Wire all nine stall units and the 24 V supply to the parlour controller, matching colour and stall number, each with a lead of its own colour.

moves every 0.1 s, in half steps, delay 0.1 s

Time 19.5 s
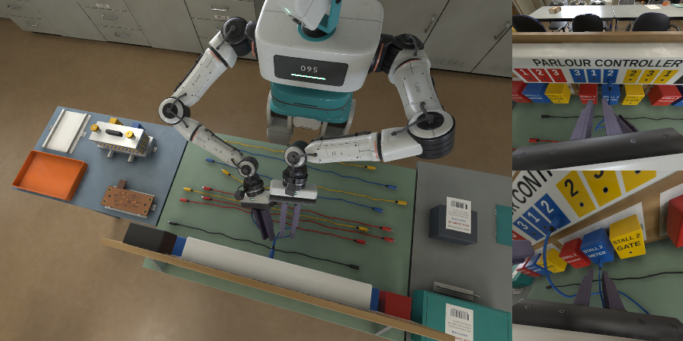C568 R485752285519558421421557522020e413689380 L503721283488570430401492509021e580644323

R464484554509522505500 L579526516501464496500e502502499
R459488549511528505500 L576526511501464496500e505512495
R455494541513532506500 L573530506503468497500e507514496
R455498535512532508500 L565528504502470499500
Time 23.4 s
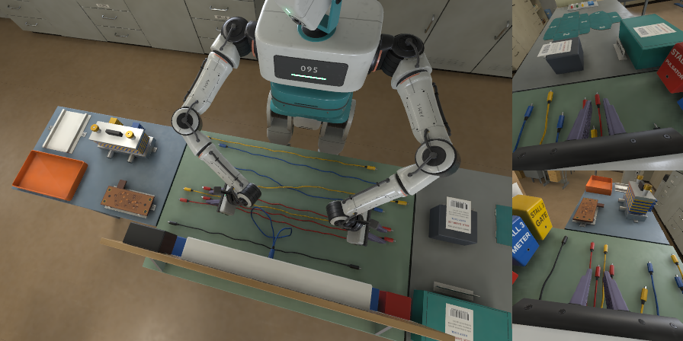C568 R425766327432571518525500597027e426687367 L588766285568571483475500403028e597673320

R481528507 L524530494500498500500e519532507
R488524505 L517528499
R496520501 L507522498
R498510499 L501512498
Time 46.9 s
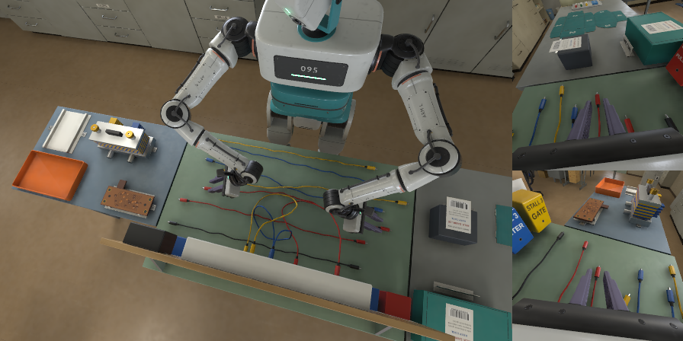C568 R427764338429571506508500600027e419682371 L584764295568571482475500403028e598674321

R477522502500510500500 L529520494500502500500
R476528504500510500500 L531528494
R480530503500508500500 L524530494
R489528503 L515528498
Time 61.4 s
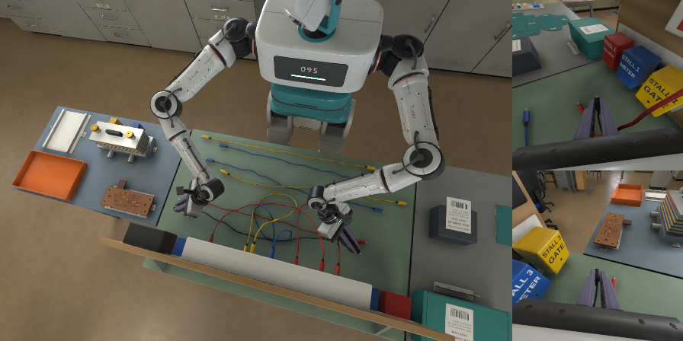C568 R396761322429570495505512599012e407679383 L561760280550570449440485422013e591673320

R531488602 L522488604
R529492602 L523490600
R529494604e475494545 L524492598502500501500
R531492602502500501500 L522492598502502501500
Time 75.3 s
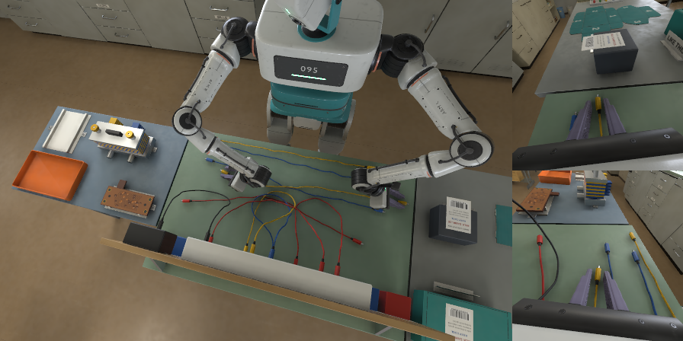C568 R439773356437570534548500588027e428682364 L610773318570570487481500402013e620676328

hold
hold
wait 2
R499484487500498500500 L490482493500502500500
R502468471500494500500 L482462484500506500500
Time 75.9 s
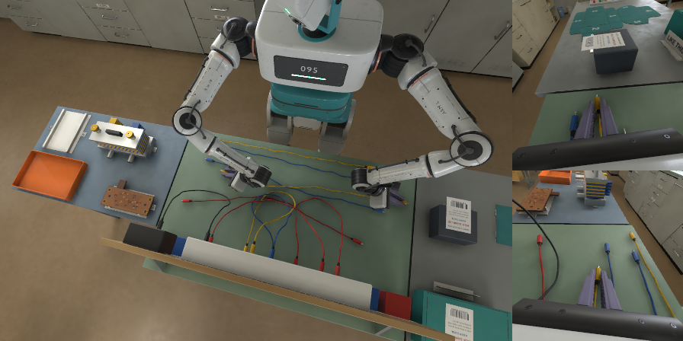C568 R439773356437570534548500588012e428682364 L610773318570570487481500402013e620676328

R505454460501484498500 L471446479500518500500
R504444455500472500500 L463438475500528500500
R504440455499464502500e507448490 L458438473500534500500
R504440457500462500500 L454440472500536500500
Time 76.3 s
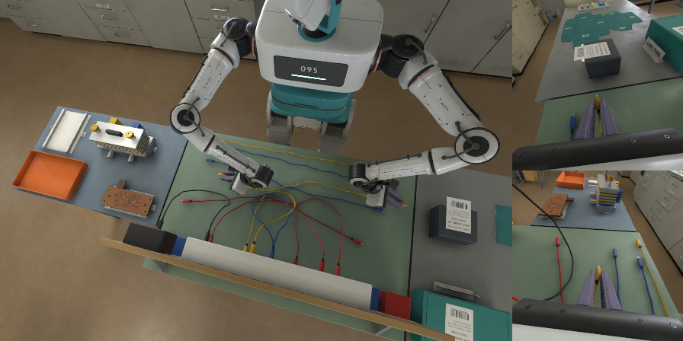C568 R440761347433571523533500594012e430672362 L603760312566571476466500406013e619668327

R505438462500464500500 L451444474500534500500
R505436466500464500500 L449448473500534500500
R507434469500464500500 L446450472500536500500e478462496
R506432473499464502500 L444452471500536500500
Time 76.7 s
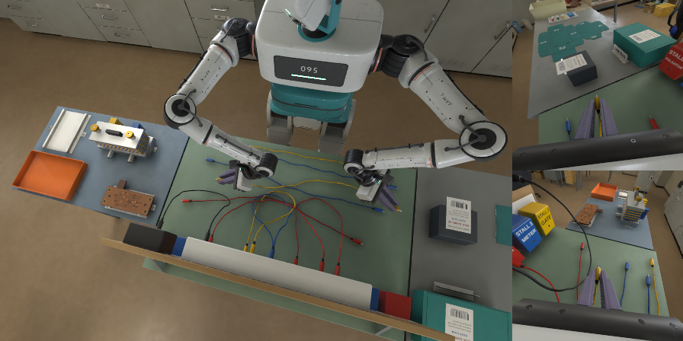C568 R441747338430571503504500600012e428661363 L592747306557571459441500419014e616659326

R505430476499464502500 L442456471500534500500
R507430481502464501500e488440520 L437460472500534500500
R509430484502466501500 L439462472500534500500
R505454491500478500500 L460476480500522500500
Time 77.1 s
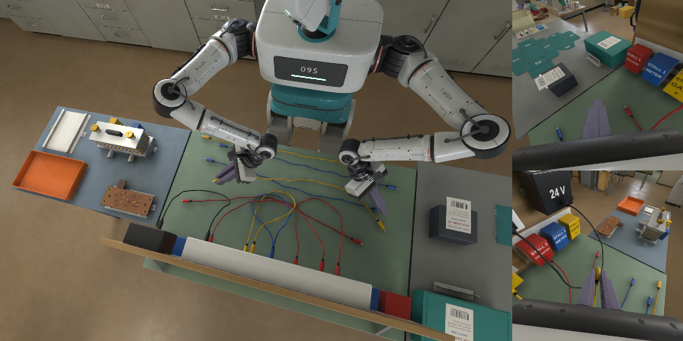C568 R442734334431570485479500598012e426651366 L580739301546571446424500435000e613654325

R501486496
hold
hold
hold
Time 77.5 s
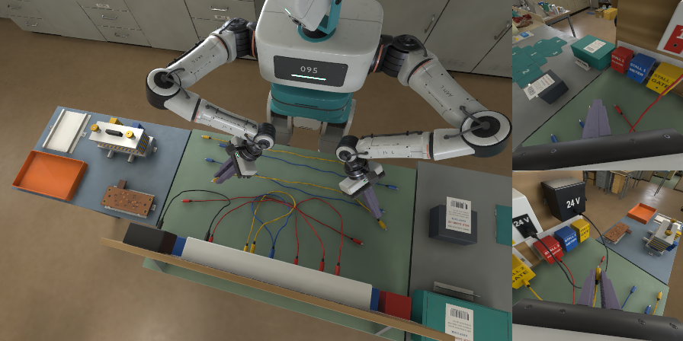C568 R443728332432570479470500595012e424647368 L575736298541571442418500443000e612652325

R500500500 L511516505500500500528
L524538511500502500500
L535564514
L541584518500502500500e527558501
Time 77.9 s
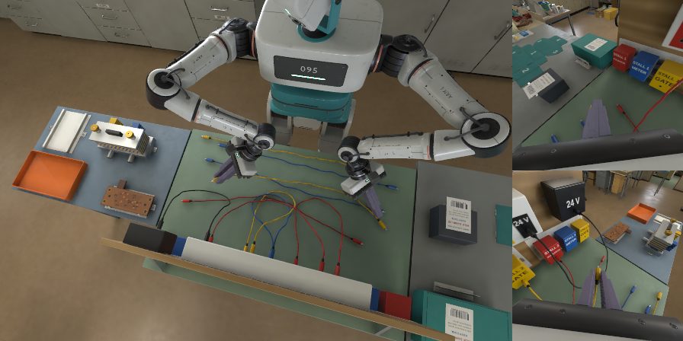C568 R443728332432571479470500595012e424647368 L577740300540571442418500443000e614654326

L533588516500502500500e526574503
R500500500 L522584510500504500500e524580509
L511564505e518570511
L503542503e514550510
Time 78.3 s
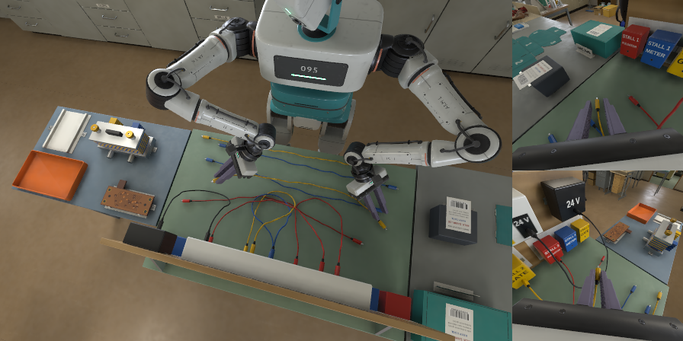C568 R443728332432571479470500595012e424647368 L585761303539571441416501445028e619673327

L502520501
hold
hold
hold
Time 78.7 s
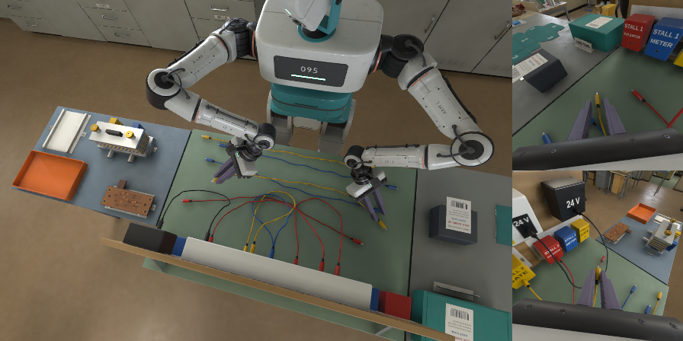C568 R443728332432570479470500595012e424647368 L585764303539571441416500445028e620676328

L507510490
L517520478e520512512
L519528476e524526517
L514532481
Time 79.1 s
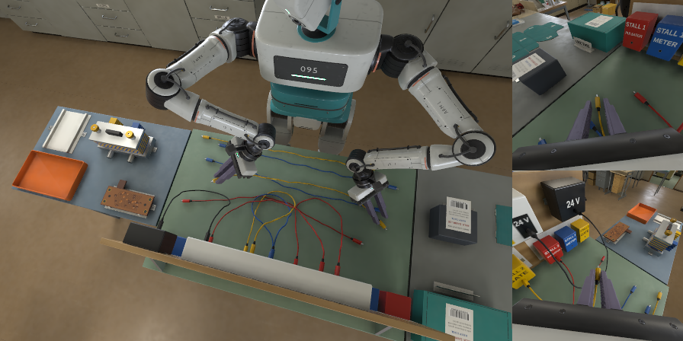C568 R443728332432571479470500595012e424647368 L588767300539571441417501445028e622677329

L508528488
L504520495e505514505
L502512501e507512506
hold
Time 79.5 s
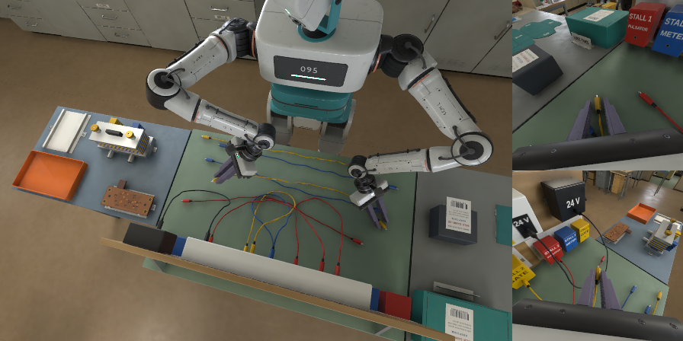C568 R443728332432571479470500595012e424647368 L589773298539571441416501445028e624681331

hold
L500502500500500500472
hold
hold
hold
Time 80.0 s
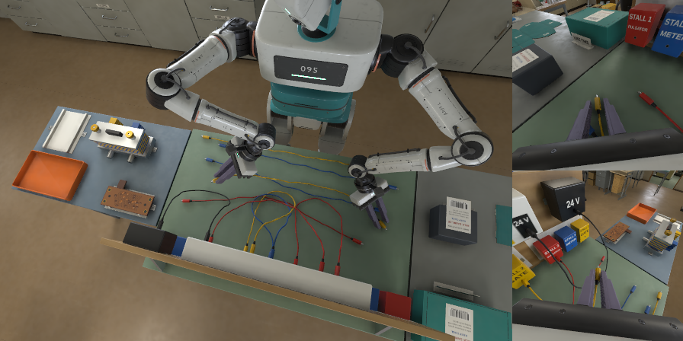C568 R443728332432570479470500595012e425647368 L589773298539571441416500445028e624682331

hold
hold
hold
hold
R511494497 L493486504
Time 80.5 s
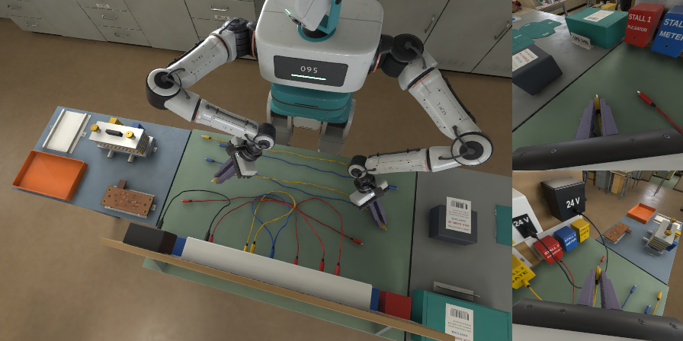C568 R443728332432570479470500595012e425647368 L589773297539571441416500445013e624682331

R523486494500498500500e521480491 L481466507
R531472492500490500500e528458496 L465440505
R536458490500480500500e522456504 L458420503500504500500
R532448490500474500500e506460514 L457412498500512500500
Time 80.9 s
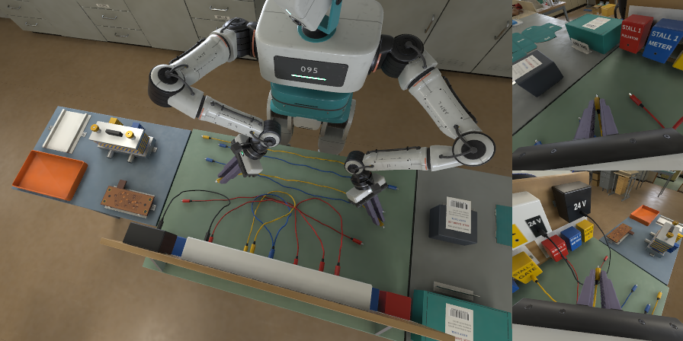C568 R448723331434570475465500594012e428642367 L583763299538571441416500446013e623679330

R526446489500470500500 L457410490500520500500
R522452475500468500500 L459412484500528500500
R519460462500468500500 L455416481500532500500
R515472448500468500500 L446420476498534499500
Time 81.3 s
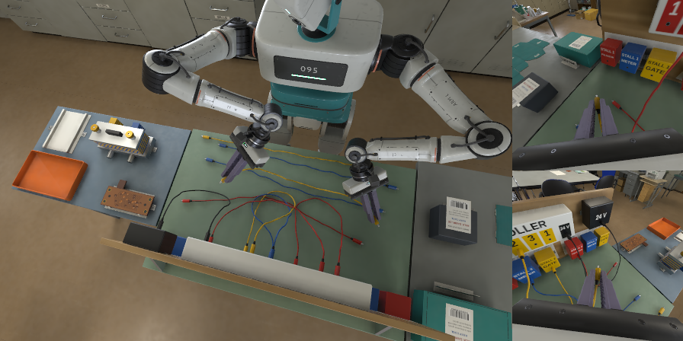C568 R454712326441570460444500583012e428634371 L574743296527571435408500462013e624669329

R511484439500468500500 L437426474498532499500
R508492434500466500500e473514513 L429446463500532500500e488460497
R507498433498466499500 L425468450500532500500
R502506434498466499500 L435500436499532502500
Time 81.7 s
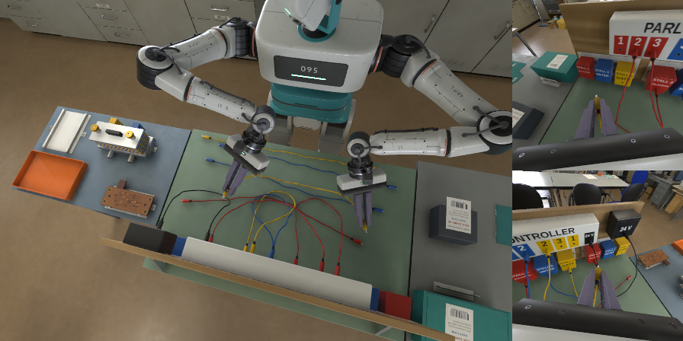C568 R457709313453571447425500566012e424634375 L559729289511571430401501486013e624659330

R502510436500466500500 L449528425499532502500
R501516438500466500500 L462552423499532502500
R496522441498468499500 L468564429499532502500
R494526442498468499500 L476576439499528502500
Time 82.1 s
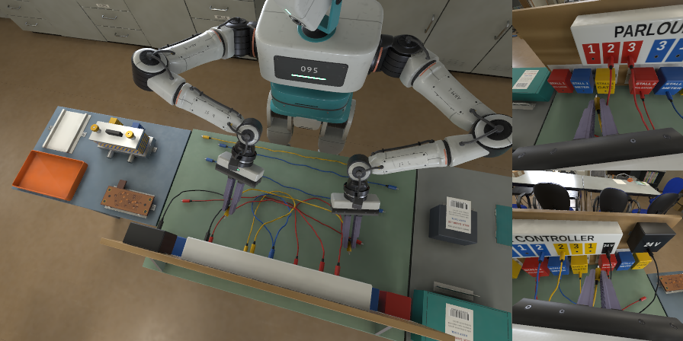C568 R457711298468570437411499545012e418638377 L548736273493571430400500510013e623661329

R493528446500470500500 L479584450500524500500
R493530452501478498500 L482584462500516500500
R493530460501488498500 L485576473499508502500
R494522471498494499500 L490558483e476530491
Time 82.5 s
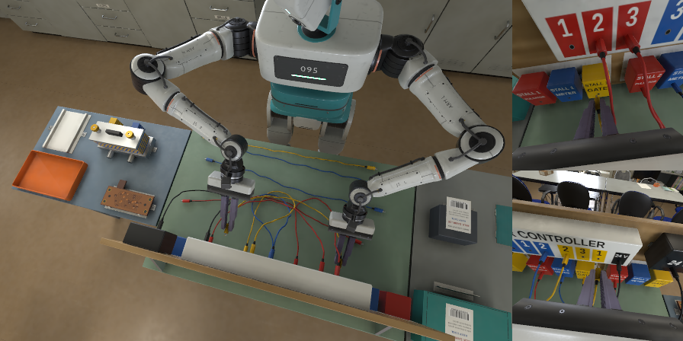C568 R455718287481571432404500527012e414644379 L543753262483571432403500525013e620669327

R497514482 L494540492500500500500e477516492
R498506491e505496495 L499522498e489510495
R499502498e505494497
hold
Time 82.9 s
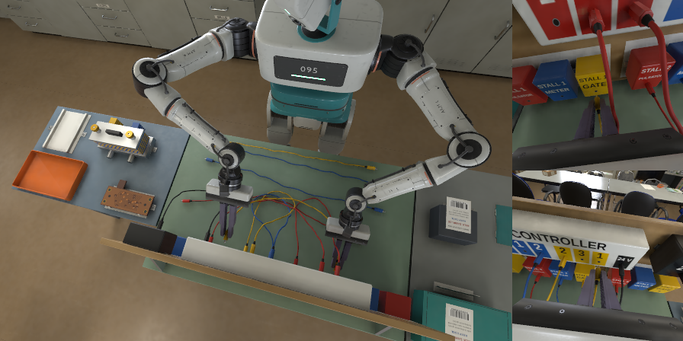C568 R454721283482570431403500525012e415646377 L542760260482571432403500526013e616674325

hold
hold
R498500491 L496500493
R496500484 L494500484
R497500482 L495500482
